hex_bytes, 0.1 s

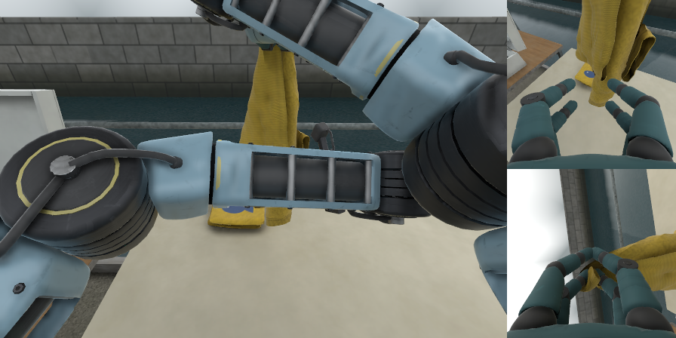R 61 14 515, 46 26 85, -13 96 -23, 0, tips 19 -3 131, 19 6 133, -19 8 134, -19 -6 132. L 76 268 391, -39 51 77, 89 0 45, 43, tips 19 29 131, 19 -30 131, -19 -30 131, -19 30 131. Base. Head 0 32. Camera 615, 0 53 85, 100 0 0

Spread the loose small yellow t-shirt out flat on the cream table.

800800800800800800FFA80080080080080080080080080080080080080883282E80481D8019C2800800800800800800800800800800800800800800800800800
